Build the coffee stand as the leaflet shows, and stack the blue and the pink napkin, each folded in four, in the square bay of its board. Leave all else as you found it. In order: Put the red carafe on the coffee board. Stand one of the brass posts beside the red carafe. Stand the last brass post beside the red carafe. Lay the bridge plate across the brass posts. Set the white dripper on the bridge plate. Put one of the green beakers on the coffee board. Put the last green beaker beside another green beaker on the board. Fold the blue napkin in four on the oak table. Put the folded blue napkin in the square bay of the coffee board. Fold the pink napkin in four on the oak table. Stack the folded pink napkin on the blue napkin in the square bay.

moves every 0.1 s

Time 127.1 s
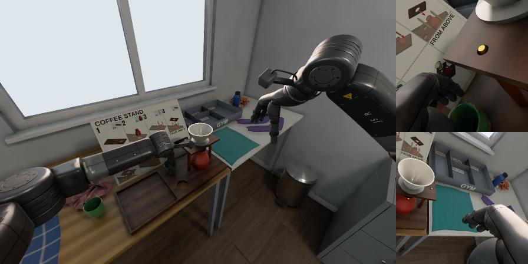C534 R550560345500600500485500599096t515488623i521606624m504606625r487607622l472604602e614554292 L470624371500600500515500401080t515501624i521406626m504406625r488405621l472405607e414572293

L483474486
L471475477
L461481469499501500500
L456486465499502500500
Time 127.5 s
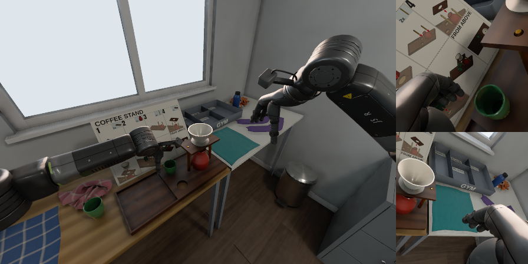C534 R550560345500600500485500599096t515488623i521606624m504606625r487607622l472604602e614554292 L458616362499600500514500401080t515501624i521406626m504406625r488405621l472405607e402567288

L453489463e452493465
L454491463500502499500e455493462
L454493463500502499500
L453496463499502500500
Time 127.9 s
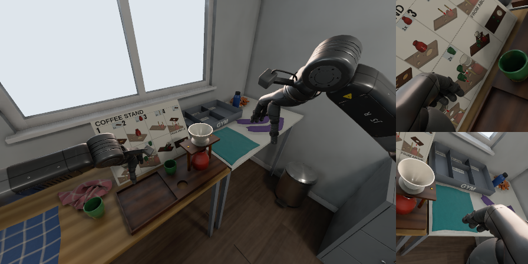C534 R550560345500600500485500599096t515488623i521606624m504606625r487607622l472604602e614554292 L439613347500600501512501401080t515501624i521406626m504406625r488405621l472405607e384565272

L453498463499502500500
L454500464499502500500
L454503463
L455505463499502500500e475494444
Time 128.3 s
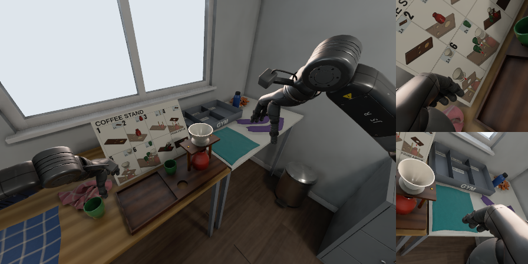C534 R550560345500600500485500599096t515488623i521606624m504606625r487607622l472604602e614554292 L423613335500600500510500400080t515501624i521406626m504406625r488405621l472405607e371565252

L456506464
L464509472500502500500
L480515484
L494515495
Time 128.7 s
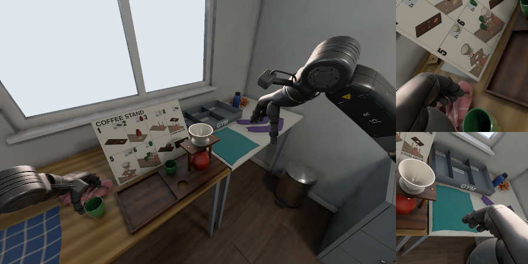C534 R550560346500600500485500599096t515488623i521606624m504606625r487607622l472604602e614554293 L409619324500600500507500400080t515501624i521406626m504406625r488405621l472405607e365564235

hold
hold
L501499499
hold
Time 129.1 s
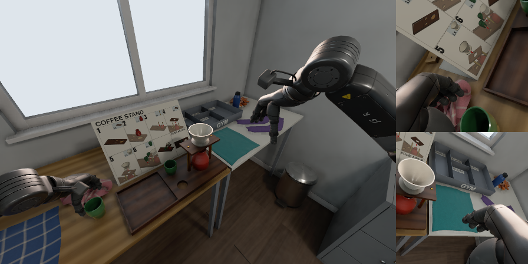C534 R550560345500600500485500599096t515488623i521606624m504606625r487607622l472604602e614554293 L409620324500600500507500400080t515501624i521406626m504406625r488405621l472405607e365564235

hold
hold
L501499500
hold
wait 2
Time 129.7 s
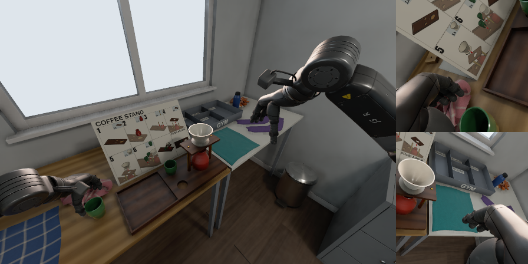C534 R550560345500600500485500599096t515488623i521606624m504606625r487607622l472604602e614554293 L409620324500600500507500400080t515501624i521406626m504406625r488405621l472405607e365564235

L501505499
L502512498
L502518497
L501518498
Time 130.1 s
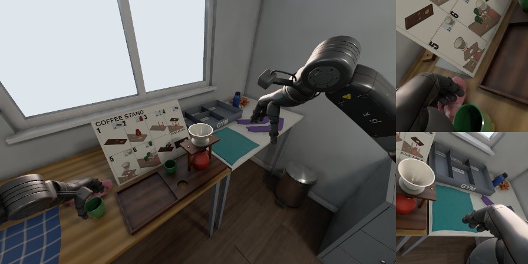C534 R550560345500600500485500599096t515488623i521606624m504606625r487607622l472604602e614554293 L410625323500600500507500400080t515501624i521406626m504406625r488405621l472405607e365565235

L501515499
L500509499
L500504499
hold
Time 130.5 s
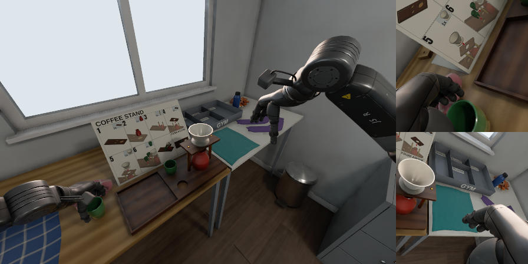C534 R550560345500600500485500599096t515488623i521606624m504606625r487607622l472604602e614554293 L410629323500600500507500400080t515501624i521406626m504406625r488405621l472405607e365567235

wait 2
Lt500494500i500504500m500505500r500505500l500504502
hold
Lt500495500i500504500m500505500r500505500l500504501
Lt500495500i500504500m500505500r500505500l500505501
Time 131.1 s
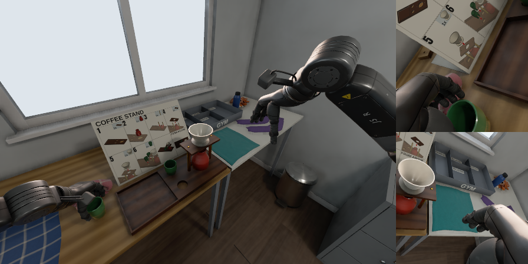C534 R550560345500600500485500599096t515488623i521606624m504606625r487607622l472604602e614554293 L410629323500600500507500400071t515496624i521410626m504410625r488410621l472409608e365567235

Lt500495500i500504500m500505500r500505500l500507501
Lt500495500i500505500m500505500r500505500l500507501
Lt500495500i500505500m500505500r500505500l500505500
Lt500495500i500505500m500505500r500505500l500504500
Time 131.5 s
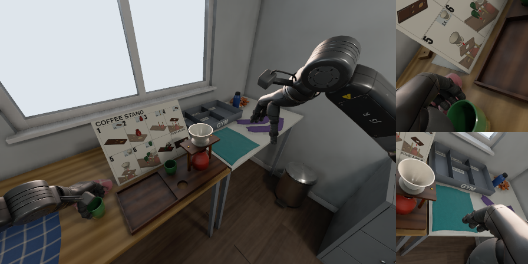C534 R550560345500600500485500599096t515488623i521606624m504606625r487607622l472604602e614554293 L410629323500600500507500400059t515490624i521416625m504417625r488416621l472417610e365567235

Lt500496500i500505500m500505500r500505500l500504500
Lt500496500i500505500m500505500r500505500l500504500
Lt500501500i500505500m500501500r500505500l500504500
Lt500499500i500501500r500505500
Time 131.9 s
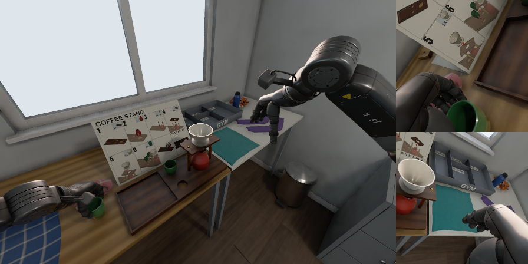C534 R550560345500600500485500599096t515488623i521606624m504606625r487607622l472604602e614554293 L410629323500600500507500400053t515488624i521421626m504420626r488422621l472422609e365567235

L501499499t500493500i500502500m500502500
Lt501486499i500504499m500503499
Lt501484498i499507499m500505499
hold
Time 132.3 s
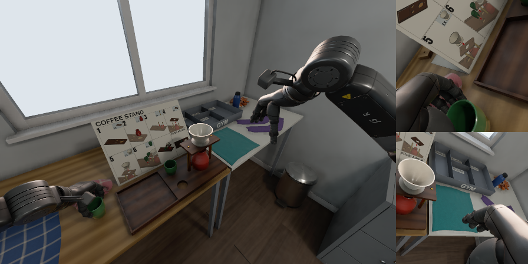C534 R550560345500600500485500599096t515488623i521606624m504606625r487607622l472604602e614554293 L410629323500600500507500400051t515486624i521421625m504420626r488426621l472423609e365567236

L500496500t501486498i499509499m500507499r500502500l500502500
L500490499
L505481501500499500500t500486498
L514475505500497500500i500509499
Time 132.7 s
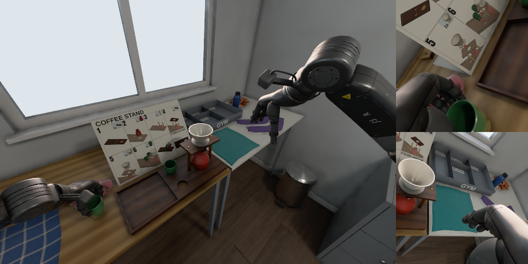C534 R550560345500600500485500599096t515488623i521606624m504606625r487607622l472604602e614554293 L410626323500600500508500400050t516486624i521421625m504420626r488427621l472425609e365566235

L528474511500494500500e507496529
L541478516500491500500
L550483519500489500500
L553486520500489500500
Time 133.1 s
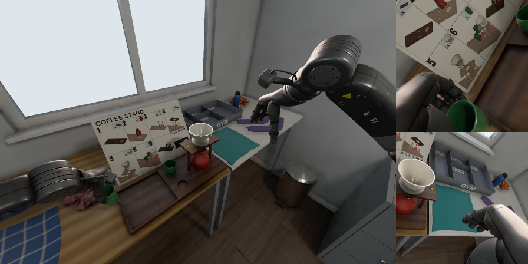C534 R550560345500600500485500599096t515488623i521606624m504606625r487607622l472604602e614554293 L425617329500600500519500402050t515486624i521421625m504420626r488427621l472425609e370566251

L553489520500489500500
L553491520500489500500e540500558
L554495520500489500500e545500555
L553497520500489501500e549501550
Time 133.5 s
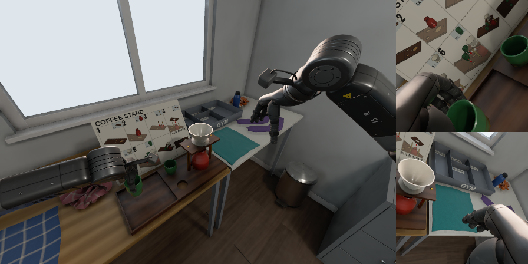C534 R550560345500600500485500599096t515488623i521606624m504606625r487607622l472604602e614554292 L446614338501600499534499406050t515486624i521421625m504420626r488427621l472425609e385566274

L554499520500489500500e553503545
L554499520501488500500e556503540
L553500520501488500500e558503535
L552500520500489500500e560502530
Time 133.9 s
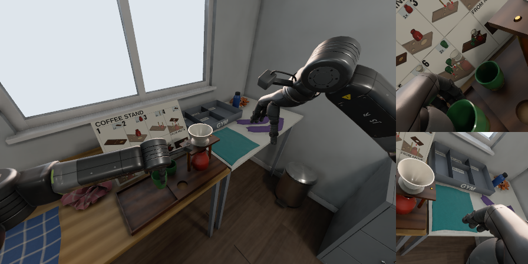C534 R550561345500600500485500599096t515488623i521606624m504606625r487607622l472604602e614554292 L467615346500600500549500413050t515486624i521421625m504420626r488427621l472425609e407568291

L548502518500489500500e558502523
L541508515501490500500e552505516
L528513509501491500500
L513515504500494500500t499486498
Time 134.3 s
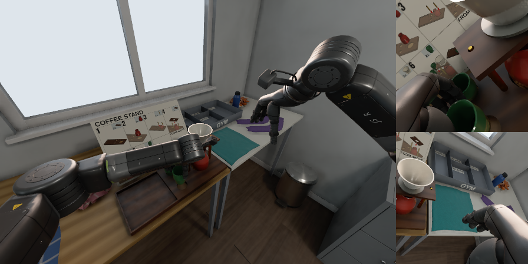C534 R550560345500600500485500599096t515488623i521606624m504606625r487607622l472604602e613554292 L484618353500600499561500421050t515486624i521421625m504420626r488427621l472425609e427570298

L502511501
hold
L499500499501500499500
hold
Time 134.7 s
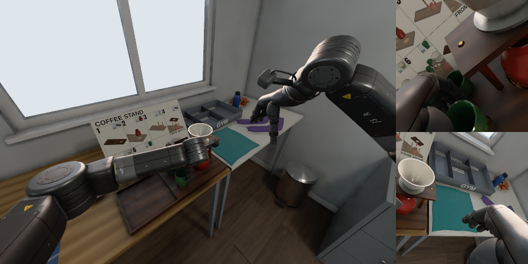C534 R550560345500600500485500599096t515488623i521606624m504606625r487607622l472604602e614554292 L485621353500600500563499422050t514486624i521421625m504420626r488427621l472425609e430572298

hold
hold
hold
L498498498
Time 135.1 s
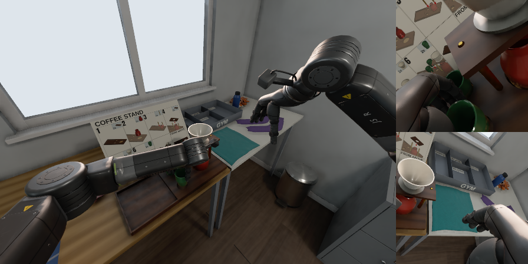C534 R550560345500600500485500599096t515488623i521606624m504606625r487607622l472604602e613554292 L485621353501600500563499422050t514486624i521421625m504420626r488427621l472425609e429572298

L497498498
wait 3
L500499499
L500500499
L500502499
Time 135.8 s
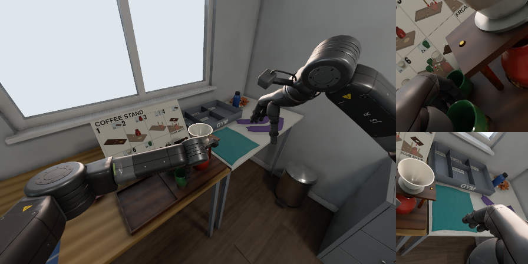C534 R550560345500600500485500599096t515488623i521606624m504606625r487607622l472604602e613554292 L485621353501600500563499422050t514486624i521421625m504420626r488427621l472425609e429572298

L499504499
L499505498
L499504498
L499504499
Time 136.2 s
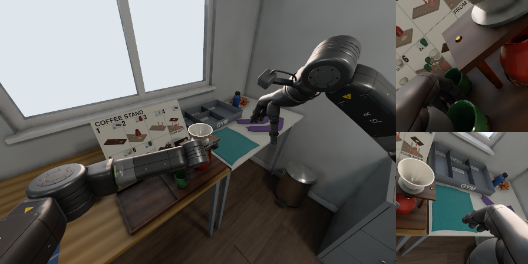C534 R550560345500600500485500599096t515488623i521606624m504606625r487607622l472604602e613554292 L485623353501600500563499422050t514486624i521421625m504420626r488427621l472425609e429573298

L499504499
L499505499
L500505499
L500504499
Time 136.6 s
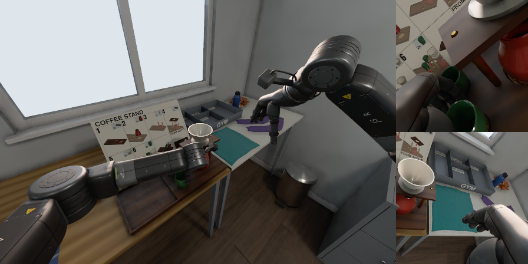C534 R550560345500600500485500599096t515488623i521606624m504606625r487607622l472604602e613554292 L485626353501600500563499422050t514486624i521421625m504420626r488427621l472425609e429574297

L500504499
L499504499
L499503499
L499501499
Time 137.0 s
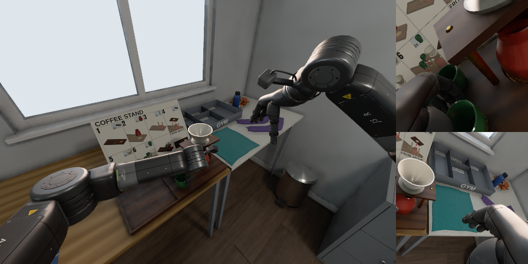C534 R550560345500600500485500599096t515488623i521606624m504606625r487607622l472604602e613554292 L485628353501600500563499422050t514486624i521421625m504420626r488427621l472425609e429575297

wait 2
L499501499t500493499i500504499m500503499
L499500499t500499500i500500501m500500501
Lt500501500i500499500m500499500r500499500l500499500
Lt500501500i500498500m500498500r500498500l500498500
Lt500502500i500498500m500498500r500497500l500497500
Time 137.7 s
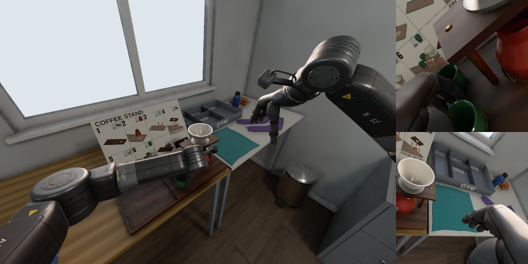C534 R550560345500600500485500599096t515488623i521606624m504606625r487607622l472604602e613554292 L485628353501600500563499422054t514488624i521420625m504419626r488426621l472424609e429576297

Lt500502500i500497500m500497500r500496500l500496500
Lt500508500i500492500m500492500r500487500l500488500
Lt501510500i500489500m500490500r500485500l500484498
Lr500486500
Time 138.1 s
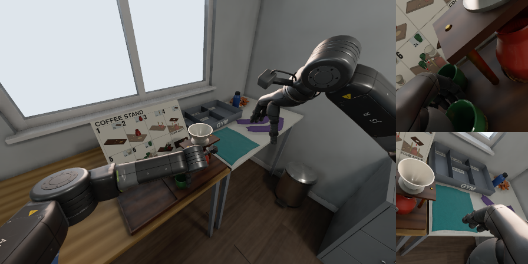C534 R550560345500600500485500599096t515488623i521606624m504606625r487607622l472604602e613554292 L485628353501600500563499422072t515497624i521410626m504409626r488412622l472409609e429576297

Lr500493500
Lm500499499
hold
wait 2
L499494499
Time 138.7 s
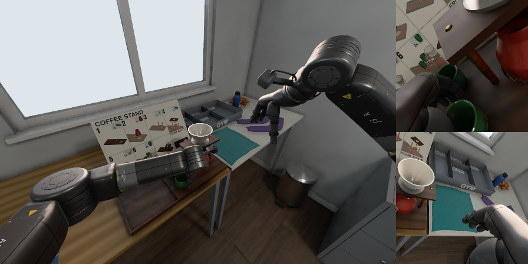C534 R550560345500600500485500599096t515488623i521606624m504606625r487607622l472604602e613554292 L485628353501600500563499422077t515499624i521408626m504407625r488407622l472406608e429576297

L499487499
L493480497500502500500e492487501
L481476494500506500500
L466477490500511500500
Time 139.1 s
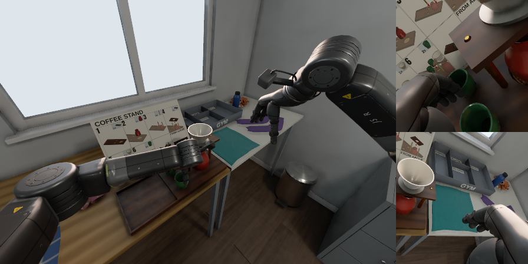C534 R550560345500600500485500599096t515488623i521606624m504606625r487607622l472604602e613554292 L482621352500600500560500420077t515499624i521408626m504407625r488407622l472406608e425572297

L454484487500516500500
L448490485500518500500e439492475
L446493484500519500500e439491468
L451494485500517501500
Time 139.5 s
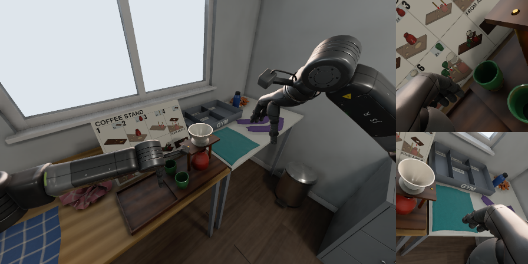C534 R550560345500600500485500599096t515488623i521606624m504606625r487607622l472604602e614554292 L460617346500600500537500407077t515499624i521408626m504407625r488407622l472406608e401568287

L461494488500514500500
L475496492500510500500
L487498496
hold
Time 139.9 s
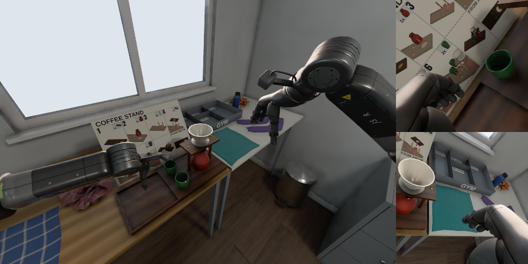C534 R550561345500600500485500599096t515488623i521606624m504606625r487607622l472604602e614554293 L451616344500600500526500403077t515499624i521408626m504407625r488407622l472406608e389567278

L500499500
hold
hold
hold
B499503504
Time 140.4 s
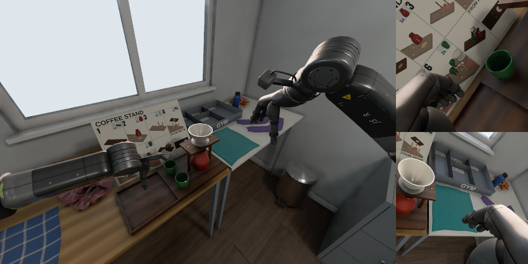C534 R550561345500600500485500599096t515488623i521606624m504606625r487607622l472604602e614554292 L451616344500600500526500403077t515499624i521408626m504407625r488407622l472406608e389567278

B497513514
B493526529
B488539544
B485550556
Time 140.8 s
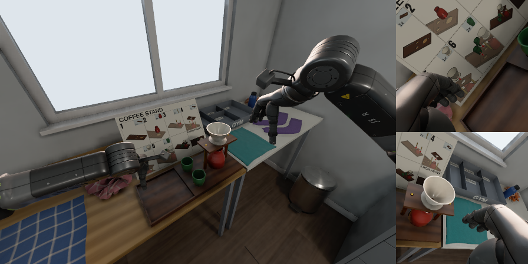C534 R549561345499600499485500599096t515488623i521606624m504606625r487607622l472604602e611554292 L450616343499600500526500403077t515499624i521408626m504407625r488407622l472406608e387567277

B482558564
B481560568
B481559568
B483554562
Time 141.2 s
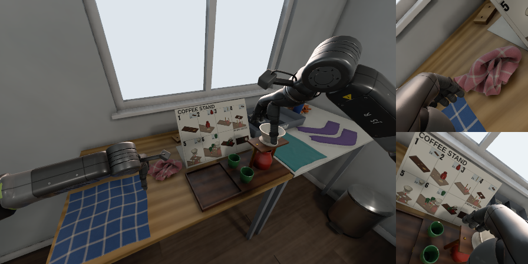C534 R550560345500600500485500599096t515488623i521606624m504606625r487607622l472604602e620554291 L452616344500600500526500403077t515499624i521408626m504407625r488407622l472406608e394567281

B485547554
B488538543
B493525528
B497511512
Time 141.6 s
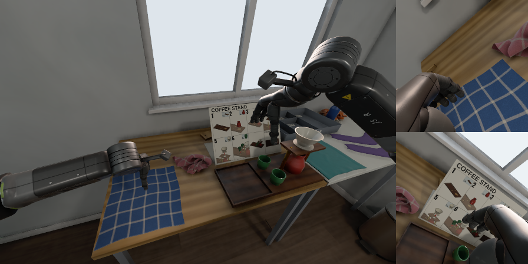C533 R551560346501600500485500599096t515488623i521606624m504606625r487607622l472604602e617554293 L452616344500600501526500403077t515499624i521408626m504407625r488407622l472406608e392567280

hold
hold
hold
hold
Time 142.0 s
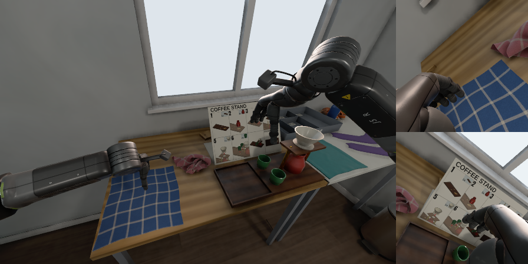C534 R550561345499600499485501599096t515488623i521606624m504606625r487607622l472604602e613554292 L451616344499600500526500403077t515499624i521408626m504407625r488407622l472406608e388567278

hold
hold
hold
hold
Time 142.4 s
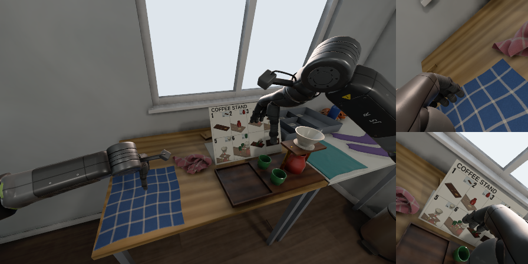C534 R550561345500600500485500599096t515488623i521606624m504606625r487607622l472604602e614554293 L451616344500600500526500403077t515499624i521408626m504407625r488407622l472406608e389567278

hold
hold
Rt500505501i500495501m500494500r500495500l500496502 L490502496t500493500i500505500m500506500r500505500l501509502
Rt500511501i500489501m500489500r500489500l500492504 L480506494t500488500i500510500m500511500r500511500
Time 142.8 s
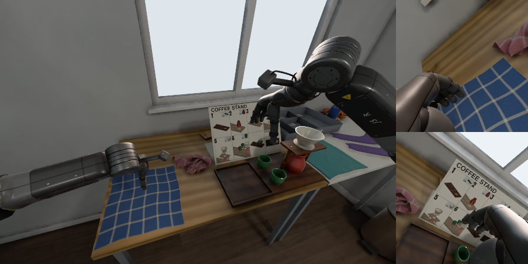C534 R550561345500600500485500599096t515491624i521602625m504603625r488603622l472602604e614554292 L449616343499600500526500403070t515496624i521410626m504411625r488410622l473412609e389567277

Rt500511501i500488501m500488500r500488500 L468511491t500487500i500511500m500512500r500512500l500508501
Rt500513500i500488500m500488500r500488500l500495502 L463513488t500499500i500506500m500506500r500506500l500502500
Rt500512500i500489500m500488500r500488500l501494503 L458514487t500496500i500501500m500501500r500504500l500504500
Rt500512500i500489500m500488500r500488500l501490503 L457515487t500499500i500502500m500502500l500502500e476500467
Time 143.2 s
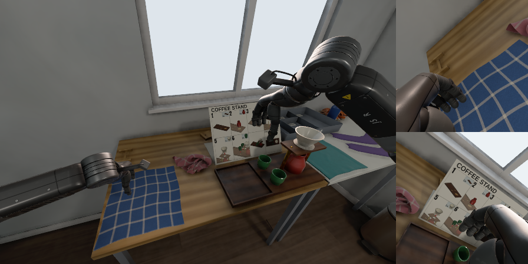C534 R550561345500600500485500599068t515505624i521588626m504589625r488589622l472595607e614554292 L436621340500600500526500403055t515489624i521418626m504419625r488419622l473417609e380569267

Rt500511500i500490500m500489500r500489500l500488502 L457515488t500496500i500504500m500503500r500503500l500503500
Ri500497500m500499500r500495500l500491501 L460514488i500502500m500501500l500502500
Rt500499500i500499500m500499500l500499500 L466512490t500492500i500504500m500502500
Rt500501500i500498500m500497500r500498500l500497500 L474509492t500499500i500501500m501500500
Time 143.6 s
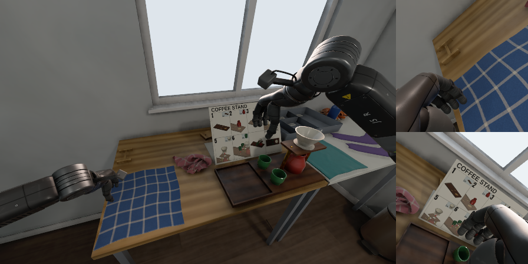C534 R550560345500600500485500599052t515514624i521580626m504581625r488580622l472584609e614554293 L419628335500600500526500403045t515482624i521422626m504422625r488422622l473420609e372569254

Rt500509499i500493499m500495499 L486504496t500495499i500504499m500502500
Rt500501500i500498500m500498500l500498500 Lt500502500i500500499m500501500
Rt500505500i500497500m500498500l500499500 Li500499500
Rt500497500i500502500m500500501
hold
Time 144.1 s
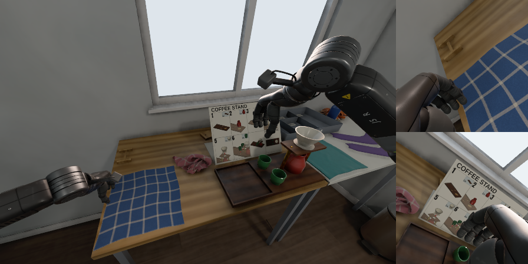C534 R550560345500600500485500599042t515519624i521576625m504577625r488578622l472580609e614554293 L417628335500600500526500403046t515483624i521422625m504423625r488422622l473420609e371569251

hold
hold
R500498498 L501499499
R500498497
hold
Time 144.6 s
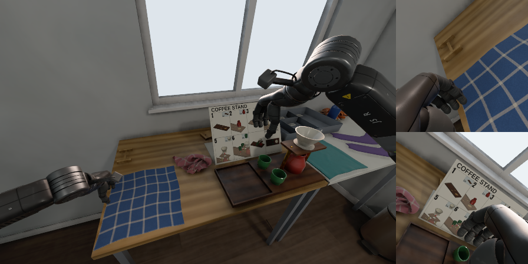C534 R550560345500600500485500599046t515516624i521577625m504577626r488578622l472580609e614554293 L417628335500600500526500403046t515483624i521422625m504423625r488422622l473420609e371570251

hold
hold
hold
R499499499500500501500
R496501498499500502500
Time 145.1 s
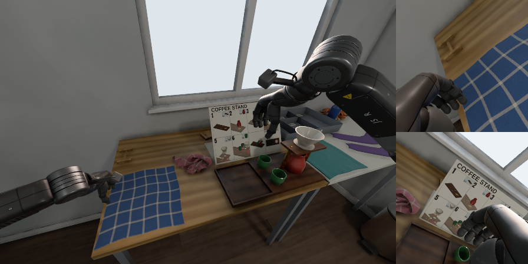C534 R550560345500600500485500599046t515516624i521577625m504577626r488578622l472580609e614554293 L417629335500600500526500403046t515483624i521422625m504423625r488422622l473420609e371570251

R491503497497500505500
R485506496495500508500
R480508495493500511500e498502502
R476510493491501514500e499503501
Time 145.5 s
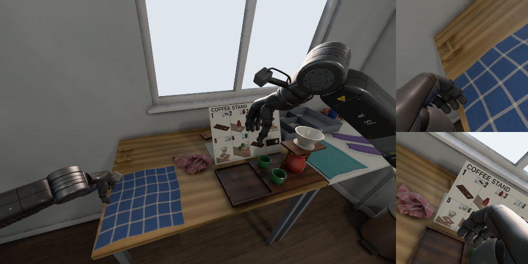C534 R543563343487599492485506599046t515516624i521577625m504577626r488578622l472580609e613555294 L417629335500600500526500403046t515483624i521422625m504423625r488422622l473420609e371570251

R472511491488502517500e498505502
R467511488485503520500e496508504
R463510487482504522500e496509504
R460509484479506524500e496510504
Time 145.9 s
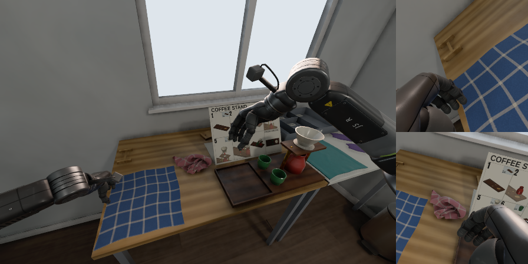C534 R528568338460587472485524596046t515516624i521577625m504577626r488578622l472580609e612558295 L417629335500600500526500403046t515483624i521422625m504423625r488422622l473420609e371570252

R459506482475508525500e496511504
R457502481470510527500e494513505
R457497482465511528500e495514504
R458493483460513528500e494515504
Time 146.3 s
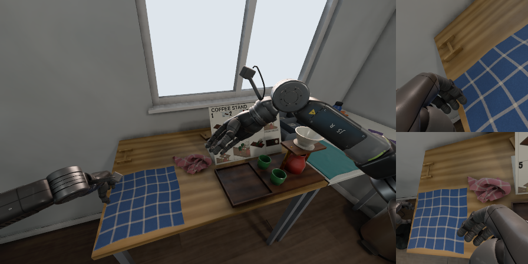C534 R509567330429548450483558580046t515516624i521577625m504577626r488578622l472580609e610563297 L417629335500600500526500403046t515483624i521422625m504423625r488422622l473420609e371569251

R461489487455515528500e494517504
R464484492450517527500e494518503
R469483500445517525500e493519503
R473483507441517523500e492518503
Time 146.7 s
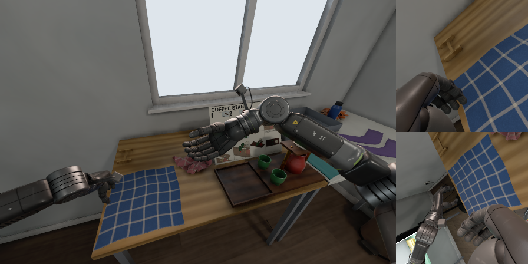C534 R495558329411483458469590530046t515516624i521577625m504577626r488578622l472580609e607570298 L417628335500600500526500403046t515483624i521422625m504423625r488422622l473420609e371570251

R477486516438517521500e492519503
R480489522436516518500e491518503
R483494525436514515500
R484499526437512513500
